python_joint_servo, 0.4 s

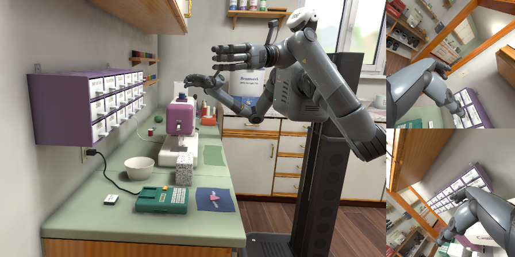R joints 10 30 0 117 -93 47 -144, 507 -58 385, 0 99 -14, 99 2 17, 96, tips 17 -13 122, 29 106 124, 6 107 125, -18 107 121. L joints -16 54 60 139 -140 72 -58, 456 447 504, 99 -14 -8, -14 -99 9, 92, tips 17 13 122, 29 -106 124, 6 -86 122, -17 -92 123. Torso joints 656. Camera 502 1168 477, 2 -97 -25, -100 -3 4
right.servo_j([0.178, 0.518, -0.007, 2.038, -1.615, 0.813, -2.520])
right.gripper.move(0.096)
right.move_thumb(0.017, -0.013, 0.122)
right.move_index(0.029, 0.106, 0.124)
right.move_middle(0.006, 0.107, 0.125)
right.move_ring(-0.018, 0.107, 0.121)
left.servo_j([-0.285, 0.951, 1.045, 2.420, -2.443, 1.260, -1.004])
left.gripper.move(0.092)
left.move_thumb(0.017, 0.013, 0.122)
left.move_index(0.029, -0.106, 0.124)
left.move_middle(0.006, -0.086, 0.122)
left.move_ring(-0.017, -0.092, 0.123)
torso.move(0.656)

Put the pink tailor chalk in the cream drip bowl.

left.gripper.move(0.071)
left.move_index(0.029, -0.105, 0.123)
left.move_middle(0.006, -0.044, 0.079)
left.move_ring(-0.013, -0.039, 0.071)
